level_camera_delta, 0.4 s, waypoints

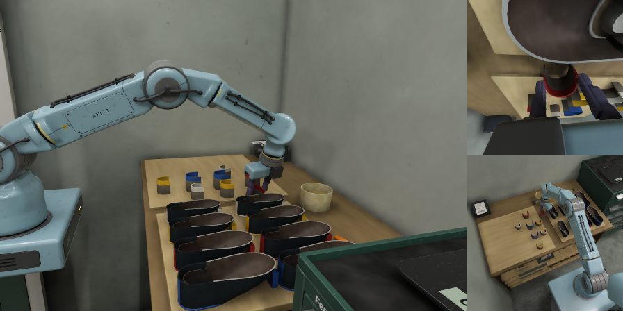R 103 359 903, -15 96 22, -83 0 -56, 47. Camera 416, 1 28 96, 100 -3 0

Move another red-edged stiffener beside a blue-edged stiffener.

R496448503500499500496
